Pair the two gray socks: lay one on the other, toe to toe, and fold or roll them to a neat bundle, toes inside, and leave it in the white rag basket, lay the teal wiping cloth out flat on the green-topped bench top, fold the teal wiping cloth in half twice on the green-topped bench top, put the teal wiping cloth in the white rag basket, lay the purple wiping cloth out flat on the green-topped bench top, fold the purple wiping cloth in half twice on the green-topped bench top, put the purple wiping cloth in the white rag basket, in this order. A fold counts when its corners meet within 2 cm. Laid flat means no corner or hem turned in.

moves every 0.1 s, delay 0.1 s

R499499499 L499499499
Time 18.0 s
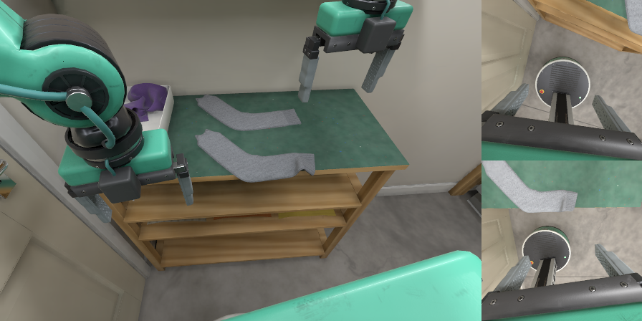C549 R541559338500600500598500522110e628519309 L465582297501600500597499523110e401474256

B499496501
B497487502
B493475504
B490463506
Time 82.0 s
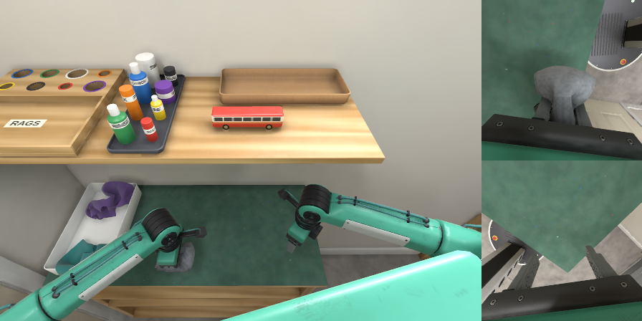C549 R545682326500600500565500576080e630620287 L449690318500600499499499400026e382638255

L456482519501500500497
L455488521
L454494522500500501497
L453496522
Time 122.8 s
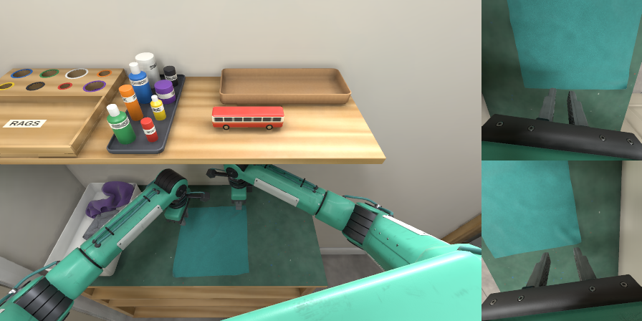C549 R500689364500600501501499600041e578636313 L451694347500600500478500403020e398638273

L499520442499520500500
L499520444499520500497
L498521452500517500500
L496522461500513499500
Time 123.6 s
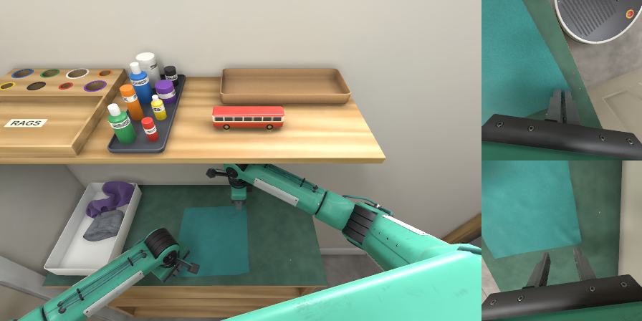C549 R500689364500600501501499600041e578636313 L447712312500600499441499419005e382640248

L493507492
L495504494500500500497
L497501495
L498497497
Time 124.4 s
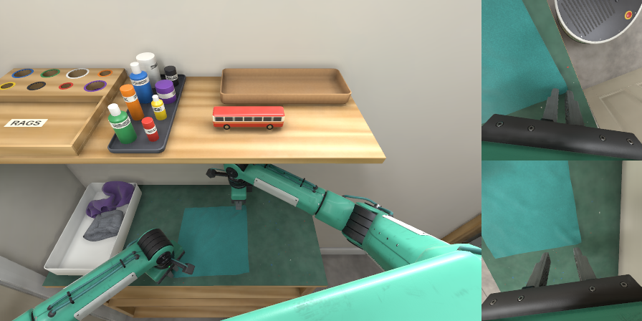C549 R500688364500600501501499600041e578636314 L445707313500600499445500417012e380639246

L509477547500483501500
L510482554500481500510
L510483557500480500500
L509483556501480500509
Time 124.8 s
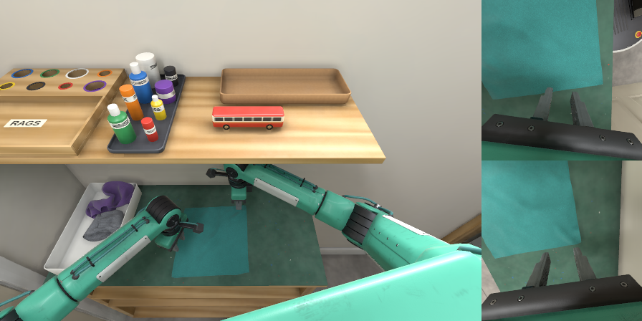C549 R500689364500600501501499600041e578636313 L449698334500600499468499405031e388640260

L509483553501480500500
L508485548501482501500
L506488536501487501500
L503492522501492500500
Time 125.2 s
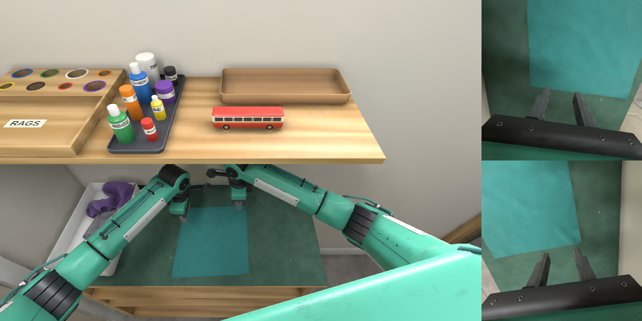C549 R500689364500600501501499600041e578636313 L453692357500600499496499400040e402637276

L501496510501496500500
L500498502501499500503
hold
L499500499500500500500
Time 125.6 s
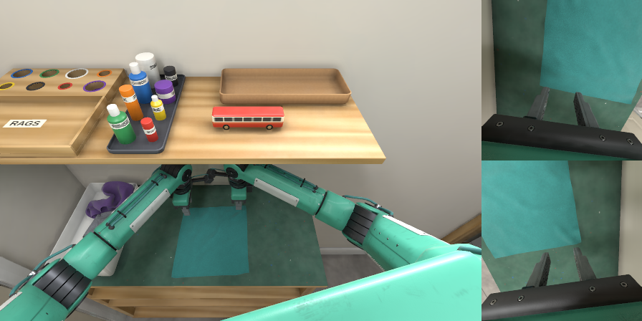C549 R500688364500600501501499600041e578636313 L453690361500600499502499400043e406635281

hold
hold
hold
hold
R497505503 L502504503
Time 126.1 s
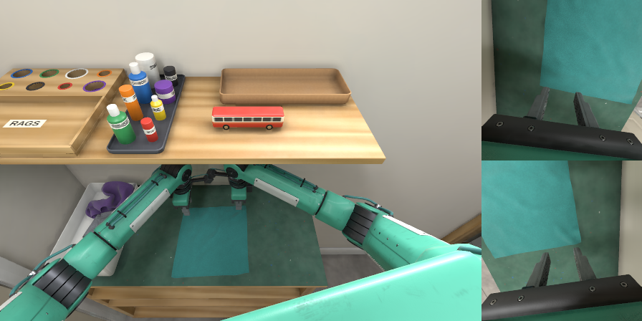C549 R500689364500600500501500600041e578636313 L453691361500600499502499400043e406635280

R494514508500499500500 L505512508
R490525515500498500500 L509521515500499500500
R487533520500498500500 L511529521
R487536518500498500500 L510531519
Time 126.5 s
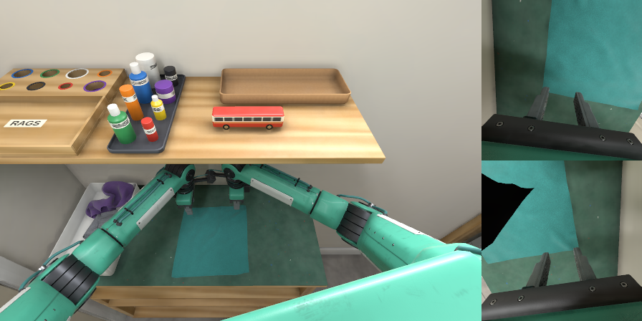C549 R497695368500600500500500600041e573636314 L456696366500600499502499400043e411635284

R489534514501498500500 L508530514
R494529507 L505527507
R498524502 L502523502
R500517499 L500517499
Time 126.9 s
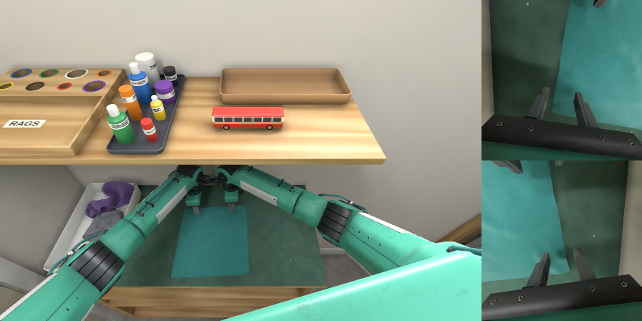C549 R493710374500600500497500600041e562636315 L459710372500600498503498400043e422633289

R499510498 L500510498
R500505499 L500504499
hold
hold
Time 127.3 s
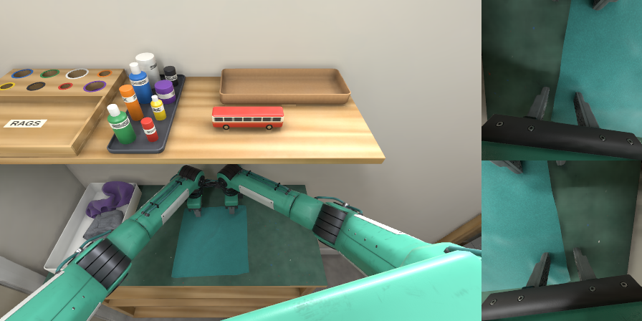C549 R493716375500600501497499600041e560637315 L459714373500600499503499400043e425632291

hold
R500500500 L500503498
R500501500
R500502500 L500502499
R500502499 L500502498
R500502497 L500502496
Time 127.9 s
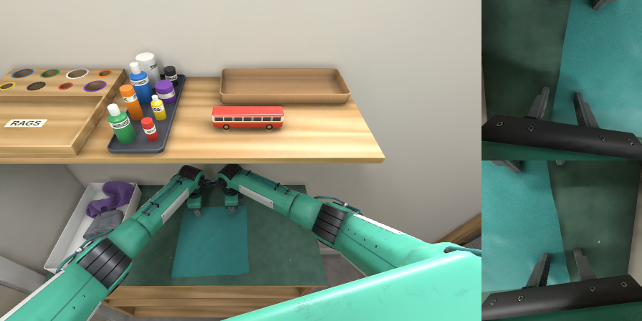C549 R493716375500600500497500600041e559637315 L459714373500600499503499400043e425632291

R500502495500500500491 L501502494501499501489
R500502492 L501502492
R501502491500500500482 L501502492501500500487
R501502493 L500502491
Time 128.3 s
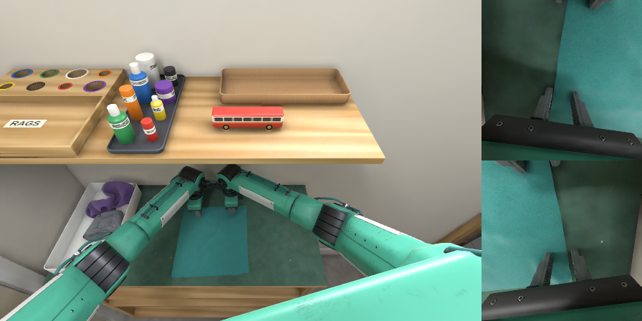C549 R492716374500600500497500600031e560638314 L459714372499600500503500400031e424634289

R501502494501500500490 L500502493500500499490
R501502493 L500502492
R501502495500500500495 L500502495500500500495
R501502495500500500495 L500502495500500501495
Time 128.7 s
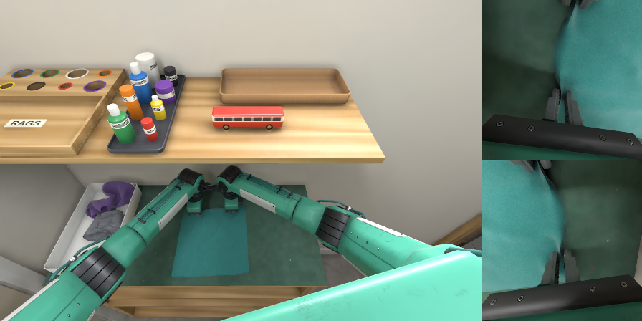C549 R492716372500600501497499600010e562638313 L460714369500600500503500400010e422635287

R501503497
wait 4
R501502497 L500503497
hold
R501503497
L500502497
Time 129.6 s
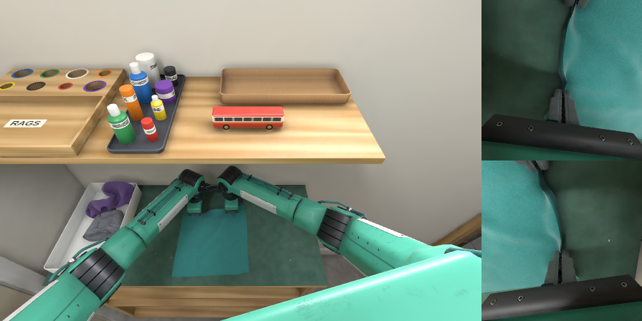C549 R493716371500600501497499600003e563639312 L460714368499600500503500400003e422636286

hold
hold
hold
hold
L500503497
hold
hold
L500502497
hold
R501502497
hold
R501503497
L500503497
hold
hold
L500502497
hold
hold
hold
L500503497
R501502497
hold
R501503497 L500502497
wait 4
L500503497
hold
hold
L500502497
hold
hold
hold
L500503497
hold
hold
L500502497
hold
hold
hold
R501495495499499500500 L500495495
R500485491 L501485491500499499500
R499471486502499500500 L501471486503498499500
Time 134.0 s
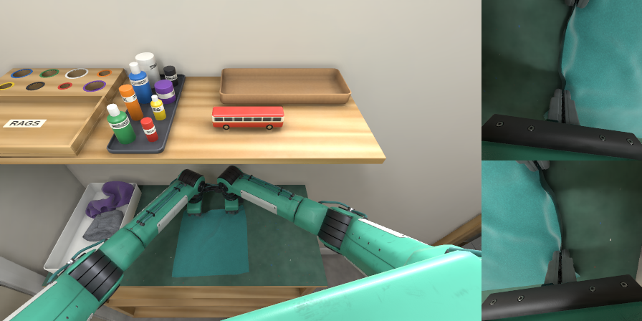C549 R493714369500600500496500600003e563639312 L460713367500600500503500400003e421636285

R498462478505499500500 L501462479506498500500
R498462468510500500500 L501462469511500500500
R499467461515501501500 L501467462515501501500
R500477455520501501500 L500478455519500501500
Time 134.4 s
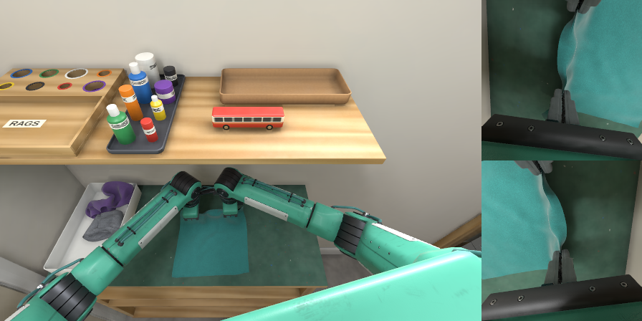C549 R492699359500599512495488599003e572640309 L460698356500599513504513401003e408640275

R500488451523500501500 L500488451523500501500
R500502449523500501500 L500501449523501501500
R500512450522501501500 L500512450522501501500
R500521453519501501500 L500522452519501501500
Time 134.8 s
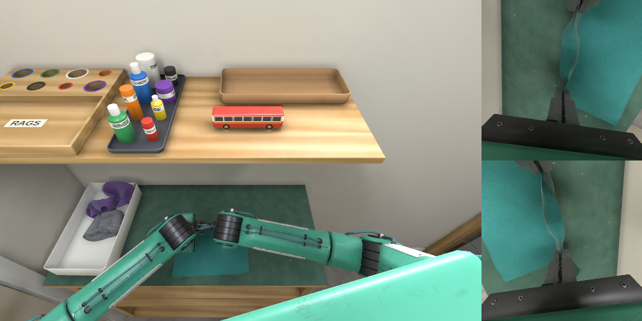C549 R491696338498590544496456590003e583646297 L459695336498590544504545411003e393646251

R500527456516501501500 L501527456516501501500
R501528464511500501500 L501528463511501501500
R501525473507500501500 L500525471507501500500
R501518483 L499518482
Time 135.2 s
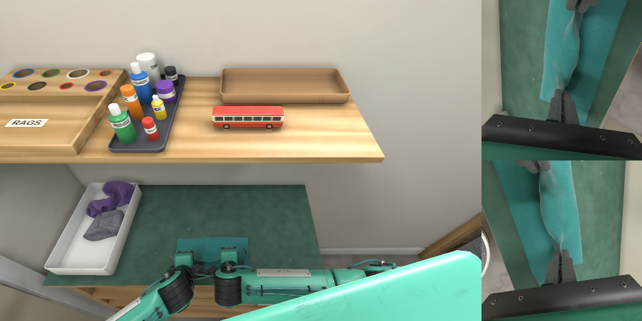C548 R491708322498578562497438578003e584652284 L459706320498578562503562422003e389649228

R501511490 L499511491
R501505496 L500505497
hold
hold
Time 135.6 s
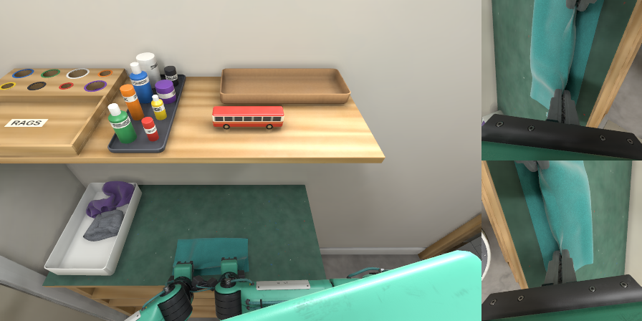C549 R491712318498577563498437577003e584653279 L458710316498577564503564423003e389649223

hold
hold
hold
R500499500501500500522 L500499499501500500522
hold
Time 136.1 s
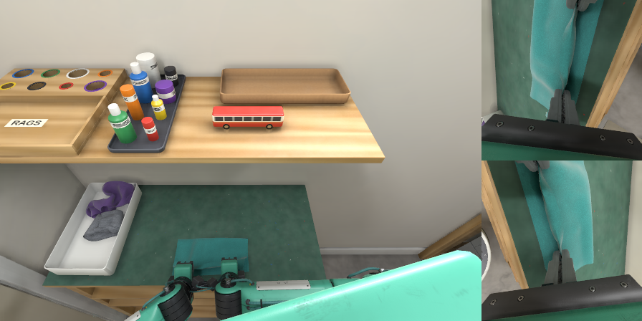C549 R491712318498577563498437577003e584653279 L458710316498577564503564423003e389649223

hold
R501500499
hold
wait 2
R501496495 L501496496
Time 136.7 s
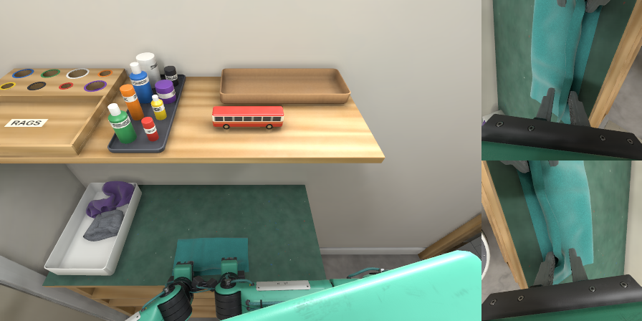C549 R491712318498577564498436577025e584653279 L458710316498577564503564423025e389649222

R501491491499500500503e501499502 L501491491499500500503
R503483490494500500500 L498484491494500500500
R507476494488501499508 L495477495488500500510
R510473505480502499500 L491473507480501500500
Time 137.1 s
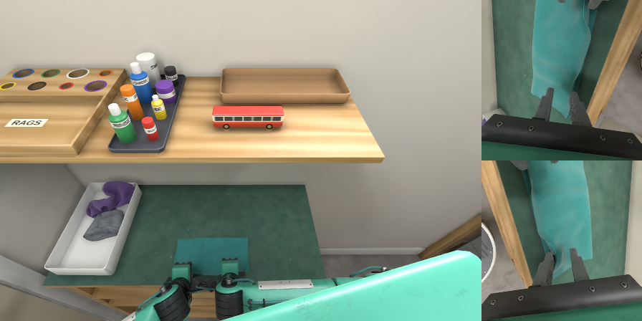C548 R492707315498581559498441581035e585653280 L457705313499581559503559419036e387648222

R513472516472502499508 L488471519472502500507
R514472523469502499500 L487471526468502499500
R514472523469502499500 L488473526468502499500
R511477517475501500500 L491477520475501499500
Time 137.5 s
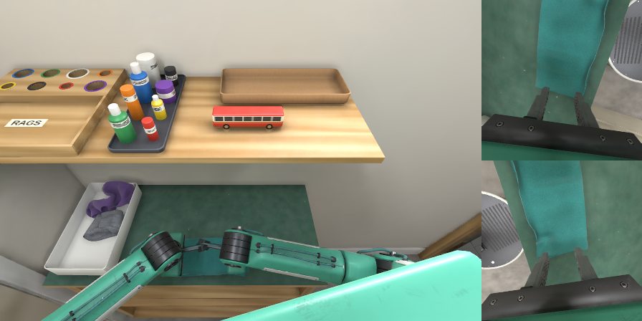C549 R498695321500598521500479598043e588649287 L452693321500598522500522402043e384644241

R507483511483501500500 L494483512483501500500
R504490504491501500500 L497490505491501500500
R501496500497500500500 L499495501497500500503
hold
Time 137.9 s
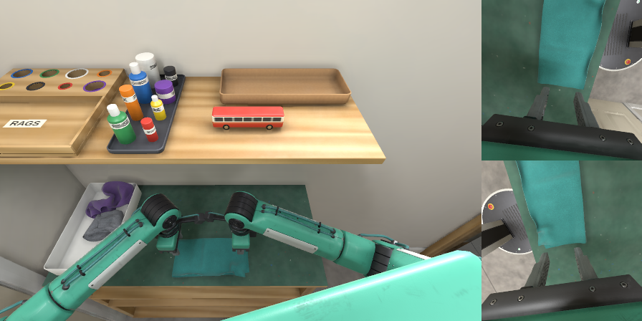C549 R500689325500600499502501600043e587646294 L450687325500600500498500400043e388641256

L500500500500500500500
L500500500
hold
hold
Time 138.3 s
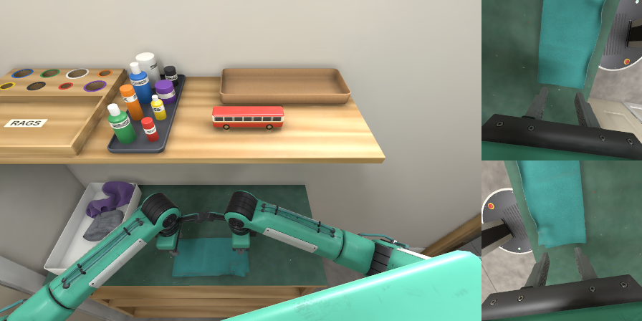C549 R501689326500600499501501600043e587646294 L450688326500600499498499400046e388641256

hold
R501505495500501500497 L494498500500496500500
R501513491500502500477 L486497501500490500503
R501523485500503500500 L476495502500483500500
R500531480500503500487 L467494503500476500503
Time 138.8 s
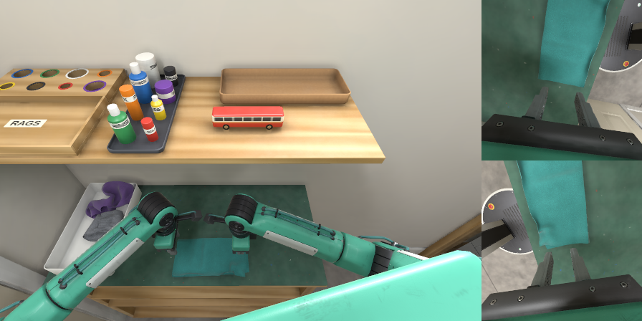C549 R501692324500600499503501600020e587647292 L447687326500600499506499400049e387641255

R500535478500503500500 L460493505500472500500
R501535481501503500500 L457493505500470500504
R501530488501502500500 L457492505500469501500
R500525494 L457492505500469501503
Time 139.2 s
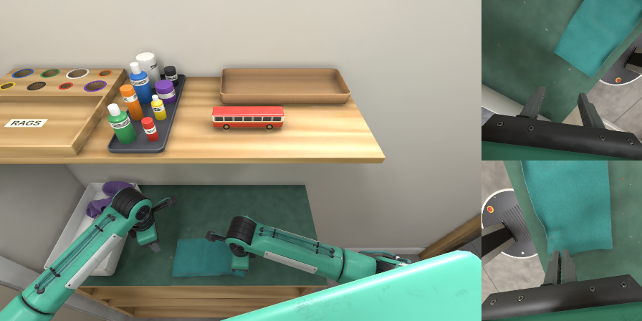C549 R501707316500600499508501600005e588650285 L431684329501600499545499411056e382640250

R500518497 L460493505500471501500
R501511499 L464494505500474501500
L473494503500480500500
R501501499 L483496501500488500500
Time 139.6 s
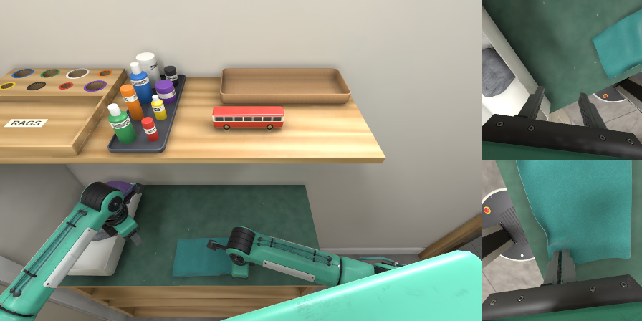C549 R501716314500600499508501600005e587651282 L413682332500600499579499439059e379639246

L492498500500494501500
hold
hold
hold
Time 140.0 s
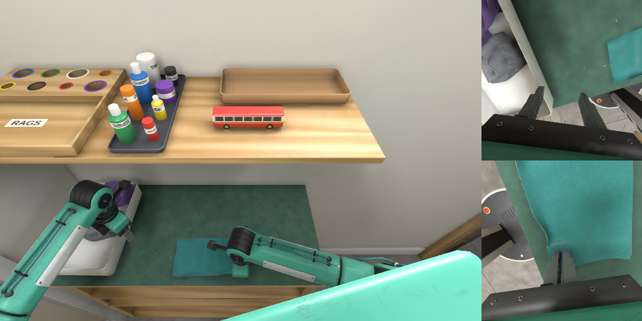C549 R501716314500600499508501600004e587651282 L408681332500600499586499449059e378638245

hold
hold
L502498500
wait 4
R501500500500499500500
R503500502500497500500
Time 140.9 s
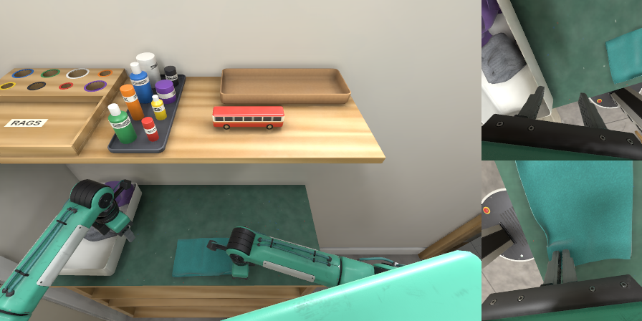C549 R501716314500600499508501600004e587651282 L408681333500600499586499449059e378638245

R506500504500493500500
R508500504500491500500
R507501504500492500500
R505501502500495500500 L501499499
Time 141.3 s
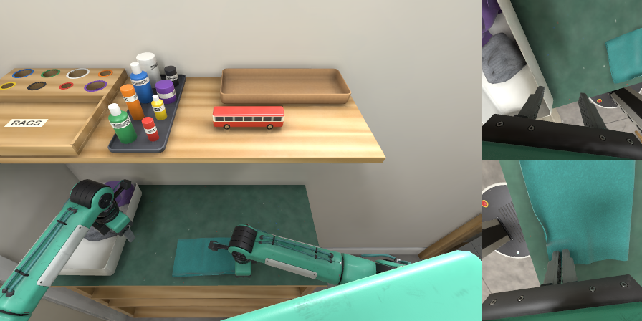C549 R503716316500600499499501600004e589650284 L408681333500600499586499449059e379638245

R503500501
hold
hold
R501493500
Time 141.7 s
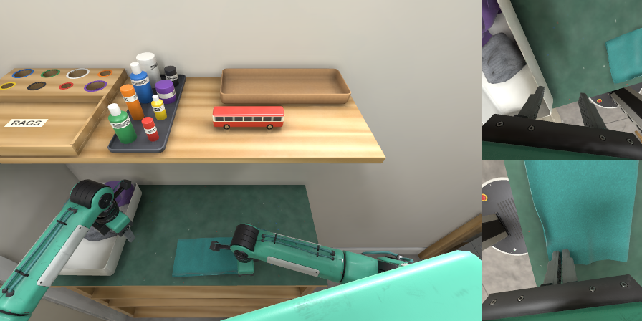C549 R504716317500600499494501600004e590649285 L408681333500600499586499449059e378638245

R499486500500502500504
R492480501500507501500
R483477501500514500509
R472480503500523500500
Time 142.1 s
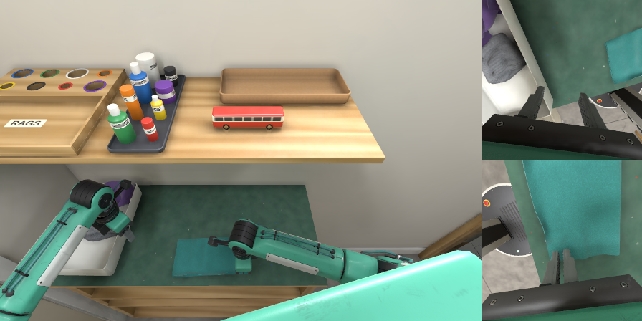C549 R501709317500600499502501600016e589649286 L408680333500600499586499449059e378638245

R463486505500530500508
R459490505500533500500
R458491505501534499507
R458493505501535499500
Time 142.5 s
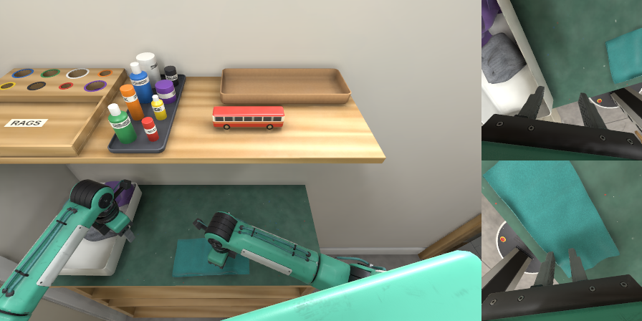C549 R485704320500600499546501589031e573654283 L408681333500600499586499449059e379638245

R458496504501535500507
R459500504501535499500
R462503503501532499500
R477502501501519500500e477494507
